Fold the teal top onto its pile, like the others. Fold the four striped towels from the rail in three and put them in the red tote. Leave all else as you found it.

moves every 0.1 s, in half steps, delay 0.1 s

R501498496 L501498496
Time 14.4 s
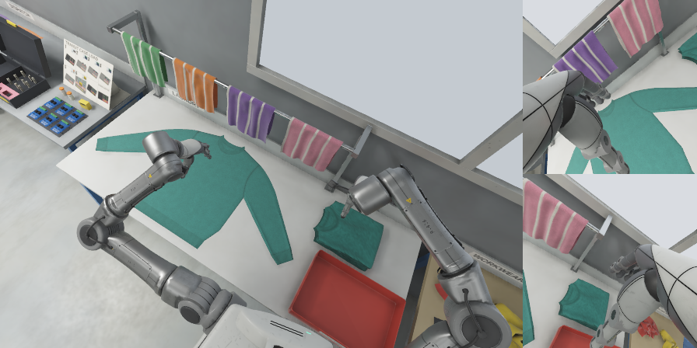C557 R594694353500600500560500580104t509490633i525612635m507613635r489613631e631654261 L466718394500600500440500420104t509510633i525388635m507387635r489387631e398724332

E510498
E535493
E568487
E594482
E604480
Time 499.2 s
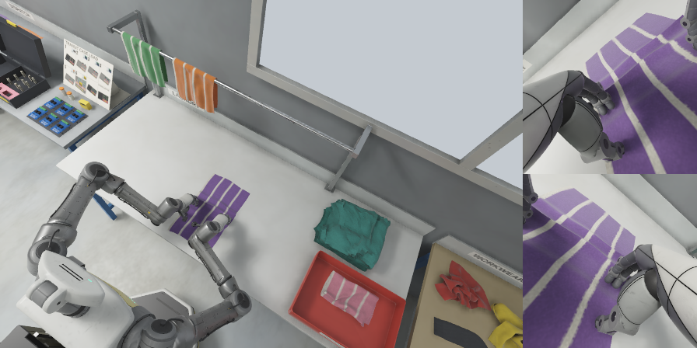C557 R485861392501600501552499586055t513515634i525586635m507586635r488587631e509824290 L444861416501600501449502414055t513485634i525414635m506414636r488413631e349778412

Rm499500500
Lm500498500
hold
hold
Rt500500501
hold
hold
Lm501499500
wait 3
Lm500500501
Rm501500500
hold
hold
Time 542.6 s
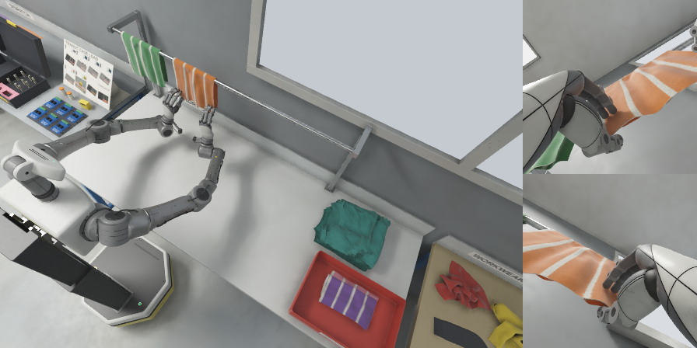C557 R467771517532454583477412460031t515528634i524574635m507576635r489574632e459801401 L425773542556453568524588541034t514474634i525425635m506424635r488425632e326795489

R498498497t501518494r500496500 Lt504463485i498521493m500511496r500504500
Rt500508498i500495499m500496499r500496500 Lt503472488m500510497r500504500
Rt498497502i500500501r500496500 Lt500489496i499508498m500506499r500504500
R498496497502500499500t498497502m500499501 Lt499494499m500502501r500504500
Rt499504499i500496499m500497500r500497500 L497498499t499495499i500508498r500504500
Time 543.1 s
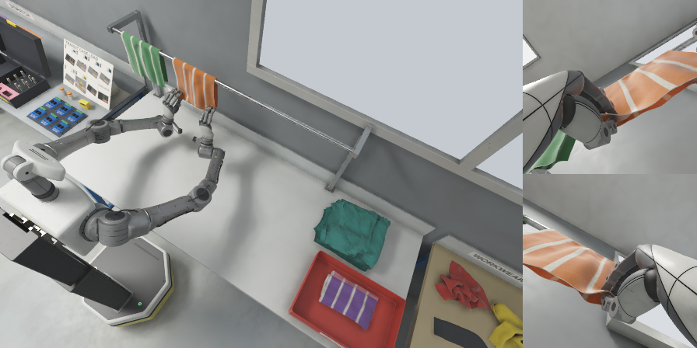C557 R467771517532454583477412459005t518545630i524564633m506569634r489568632e459801401 L425773542556453568524588541000t519449627i524437633m506435632r488431632e326795489

R497498499t499502500i500498500r500497500 Lt498500501i500506499m500501501r500505500
Rt499498501i500500501m500499500r500497500 Lt498504502i500504500m500500501
Rt498495502i500501501m500500501 Lt498506503i500503500m500499501r500503500
Rt498494502i501502501r500498500 Lt498507503i500501500m500499501r500502500
Rr500499500 Lt498505502
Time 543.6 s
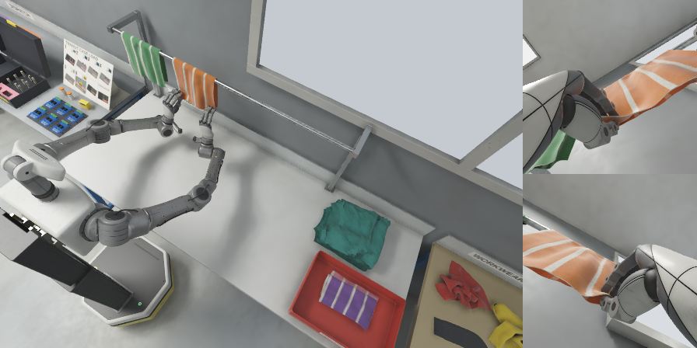C557 R467771517531453582476412459006t517543632i524563634m507567634r489564632e459801402 L425773542556453568524588541002t518455631i524439634m506435634r488437632e326795489

Rt499495502i501503501r500502500 Lt498506502i500497501m500499501r500498500
Rt499495502i500502501m500498501 Lt499506502i500496501m500498501r500497500
Rt500504499i499497499m500499500r500499500 Lt499506502m500500501r500496500
Rt501514496i499492498m500496499r500496500
Rt501514495i499492497
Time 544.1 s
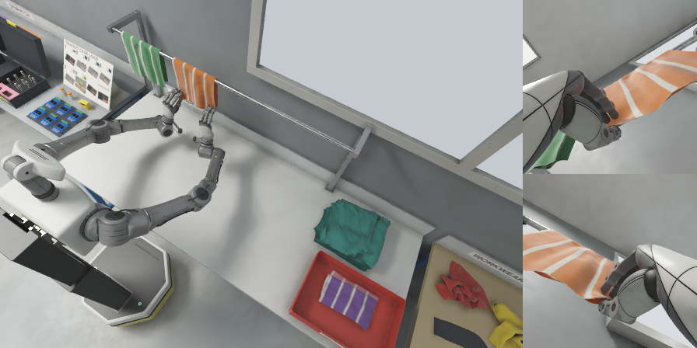C557 R467771517531453582476412459009t517540633i524563635m506566635r489564632e459801402 L425773542556453568524588541013t516464634i524435635m506433635r488435632e326795489

Rt501517493i499490497m500495498 Lt500498500i500502501m500503500r500502500
Rt502520491i498488495m500494497r500498500 Lt500495499i500501500m500501500r500505500
Rt501518492m500495498 Lt502484495i499507498m500504498r500505500
Rt501517493i499489496 Lt500497499i500502499m500501499r500501500
Rt503527485i498482492m499493497r500499500 Lt500491497i500506498m500504499r500503500
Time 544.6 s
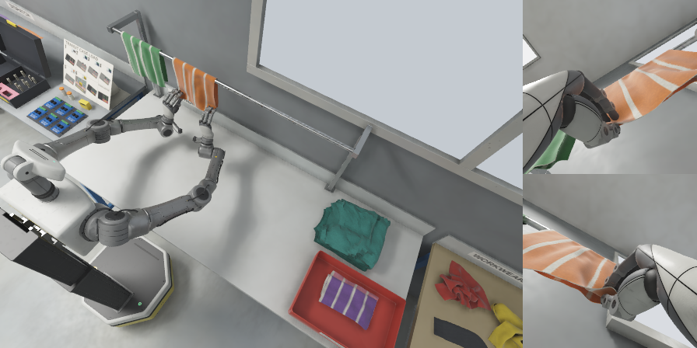C557 R467771517532453582476412459000t518547631i524560634m507562633r489560632e459801402 L425773542556453568524588541001t518455632i524439634m506437634r488439632e326795489

Rt503529485m499492497 Lt502480491i499513495m500507498
Rt503527486r500499500 Lt504467481i497520491m499511495
Rt502525487i497483493 Lt504469482r500502499
Rt503530483i496479491m500490496r500498500 Lt504469482i496520491
Rt504531482i495478490 Lt504469482m500508496r500502500
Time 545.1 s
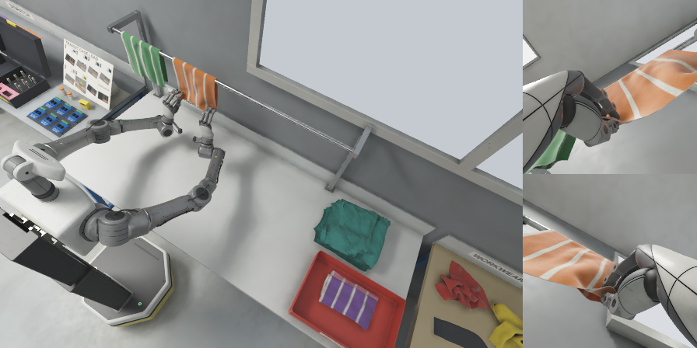C557 R467771517531453583476412459000t518549631i526561635m506561634r489559632e459801402 L425773542556453568524588541000t518452631i525440634m505441633r488441631e326795489

Rt504532482 Lt504469482i495521490m500509496r500502500
Rt504532481i495478489m499490495r500499500 Lt504469482i494521490r500502500
R498496497t504531481i492479490m499489495r500499500 Lt504469482m500510496
Rt504531482r500498500 Lt504469482r500501500
Rt504531482i495476489 Lt504469482i496523489r500501500
